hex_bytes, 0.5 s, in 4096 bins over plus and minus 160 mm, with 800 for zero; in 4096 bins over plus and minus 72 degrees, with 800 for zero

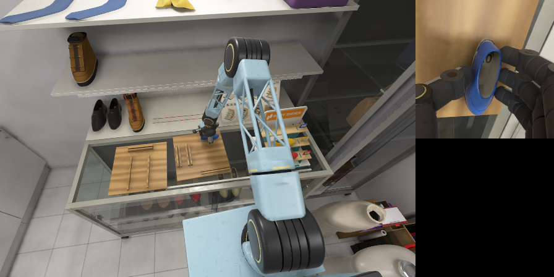R -6 1018 779, -9 97 23, -33 -25 91, 29, tips 0 -26 175, 30 25 178, 0 27 178, -30 25 178. Base. Head -12 53. Camera 1960, 0 80 60, 100 0 0

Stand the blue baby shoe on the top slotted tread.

7FE84C6DD800800800EB880081C7FD8007EE7FE8007DF7F88007DE7F9800800800800800
